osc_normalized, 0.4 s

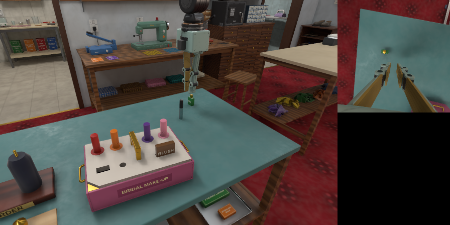R 918 264 126, -2 1 -100, -100 -2 2, 23. Camera 228 739 478, 76 -41 -50, -47 -88 0

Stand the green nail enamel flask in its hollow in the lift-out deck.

[0.247, -0.234, -0.139, -0.004, -0.002, 0.045, 0.74]
